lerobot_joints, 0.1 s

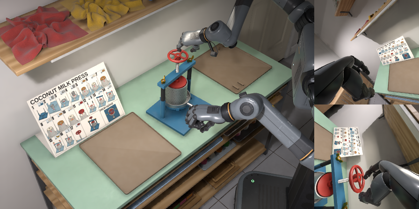R joints 106 59 -105 122 48 -81 79, 602 -121 1169, 21 -47 -86, 98 13 16, 23, tips 17 19 123, 26 74 125, 6 44 75, -13 40 67. L joints -24 72 39 137 61 -62 33, 490 400 1231, 34 0 -94, -94 0 -34, 24, tips 17 -18 124, 26 -74 125, 6 -44 75, -13 -40 66. Torso joints 753. Base. Camera 430 1316 2236, 15 -70 -70, -98 -21 0
{"right_j1.pos": 106.1, "right_j2.pos": 59.4, "right_j3.pos": -104.9, "right_j4.pos": 121.7, "right_j5.pos": 47.8, "right_j6.pos": -80.6, "right_j7.pos": 78.8, "right_grip.pos": 24, "right_thumb_x.pos": 16.9, "right_thumb_y.pos": 18.9, "right_thumb_z.pos": 123.3, "right_index_x.pos": 26.0, "right_index_y.pos": 73.7, "right_index_z.pos": 125.1, "right_middle_x.pos": 5.6, "right_middle_y.pos": 44.1, "right_middle_z.pos": 75.0, "right_ring_x.pos": -13.1, "right_ring_y.pos": 39.8, "right_ring_z.pos": 66.7, "left_j1.pos": -24.4, "left_j2.pos": 71.6, "left_j3.pos": 39.0, "left_j4.pos": 137.3, "left_j5.pos": 61.2, "left_j6.pos": -61.8, "left_j7.pos": 32.5, "left_grip.pos": 25, "left_thumb_x.pos": 16.7, "left_thumb_y.pos": -18.4, "left_thumb_z.pos": 123.6, "left_index_x.pos": 26.0, "left_index_y.pos": -73.9, "left_index_z.pos": 124.8, "left_middle_x.pos": 5.6, "left_middle_y.pos": -43.9, "left_middle_z.pos": 74.9, "left_ring_x.pos": -13.1, "left_ring_y.pos": -40.4, "left_ring_z.pos": 66.4, "t1.pos": 752.8, "forward.pos": 0.0, "left.pos": 0.0, "turn_left.pos": 0.0}

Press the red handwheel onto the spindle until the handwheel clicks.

{"right_j1.pos": 107.4, "right_j2.pos": 63.9, "right_j3.pos": -105.7, "right_j4.pos": 131.1, "right_j5.pos": 47.3, "right_j6.pos": -84.2, "right_j7.pos": 82.2, "right_grip.pos": 42, "right_thumb_x.pos": 16.9, "right_thumb_y.pos": 5.7, "right_thumb_z.pos": 123.4, "right_index_x.pos": 27.0, "right_index_y.pos": 87.0, "right_index_z.pos": 125.1, "right_middle_x.pos": 5.6, "right_middle_y.pos": 44.1, "right_middle_z.pos": 75.1, "right_ring_x.pos": -13.2, "right_ring_y.pos": 39.8, "right_ring_z.pos": 66.8, "left_j1.pos": -24.5, "left_j2.pos": 71.6, "left_j3.pos": 38.8, "left_j4.pos": 137.1, "left_j5.pos": 61.1, "left_j6.pos": -61.6, "left_j7.pos": 32.5, "left_grip.pos": 25, "left_thumb_x.pos": 16.8, "left_thumb_y.pos": -17.8, "left_thumb_z.pos": 123.6, "left_index_x.pos": 25.4, "left_index_y.pos": -73.5, "left_index_z.pos": 124.8, "left_middle_x.pos": 5.6, "left_middle_y.pos": -43.9, "left_middle_z.pos": 75.0, "left_ring_x.pos": -13.2, "left_ring_y.pos": -40.4, "left_ring_z.pos": 66.5, "t1.pos": 753.9, "forward.pos": 0.0, "left.pos": 0.0, "turn_left.pos": 0.0}
